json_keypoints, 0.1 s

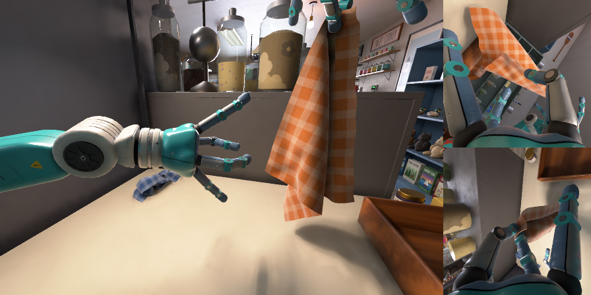R 490 -42 416, 60 -22 -77, -51 63 -58, 0, tips 0 -6 125, 85 0 118, 0 3 126, -76 0 122. L 449 85 217, 53 -84 -14, 85 52 11, 34, tips 0 24 123, 96 0 109, 0 -24 123, -92 0 112. Base. Head 17 17. Camera 165 28 315, 91 28 -30, 30 -95 0
{"right": {"points": [417.6, -15.8, 507.7, 495.2, -48.2, 421.5, 485.0, -35.5, 409.9], "thumb": [0.0, -5.5, 124.9], "index": [84.9, 0.0, 117.6], "middle": [0.0, 2.5, 126.4], "ring": [-75.7, 0.0, 121.6]}, "left": {"points": [384.8, 185.1, 233.8, 471.8, 99.0, 220.1, 425.7, 70.7, 214.1], "thumb": [0.0, 24.1, 122.9], "index": [96.0, 0.0, 108.7], "middle": [0.0, -23.8, 123.2], "ring": [-92.2, 0.0, 112.1]}, "base": [0.0, 0.0, 0.000], "head": [0.302, 0.299]}

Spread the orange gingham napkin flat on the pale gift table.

{"right": {"points": [417.5, -15.9, 507.9, 495.1, -48.3, 421.6, 484.9, -35.6, 410.0], "thumb": [0.0, 13.1, 113.3], "index": [84.9, 0.0, 117.7], "middle": [0.0, -24.3, 110.5], "ring": [-75.8, 0.0, 121.5]}, "left": {"points": [403.8, 189.9, 226.4, 483.3, 96.7, 215.9, 435.4, 72.5, 207.9], "thumb": [0.0, 24.4, 123.0], "index": [96.9, 0.0, 108.1], "middle": [0.0, -24.3, 123.1], "ring": [-96.1, 0.0, 108.2]}, "base": [-0.1, 0.0, 0.000], "head": [0.301, 0.300]}
